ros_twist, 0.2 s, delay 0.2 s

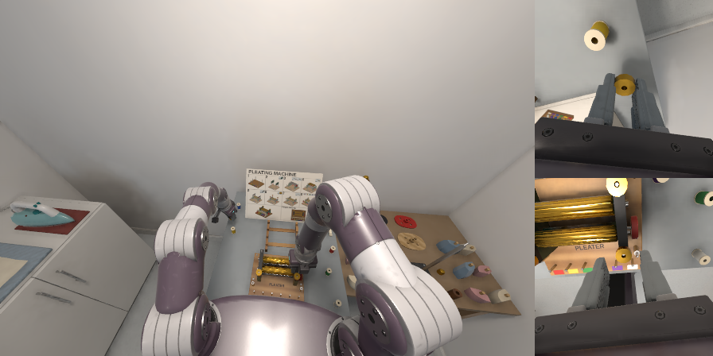R 301 -91 166, 0 0 -100, 10 -100 0, 40. L 572 263 70, 15 -9 -99, 50 87 -1, 24. Base. Camera 30 9 918, 72 7 -69, 10 -100 0

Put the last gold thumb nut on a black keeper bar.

right_twist: {linear: {x: -0.001, y: 0.000, z: 0.000}, angular: {x: 0.00, y: 0.00, z: 0.00}}
right_gripper: {position: 0.040}
left_twist: {linear: {x: -0.002, y: 0.000, z: 0.001}, angular: {x: 0.00, y: 0.00, z: 0.00}}
left_gripper: {position: 0.013}
cmd_vel: {linear: {x: -0.002, y: 0.000}, angular: {z: 0.00}}
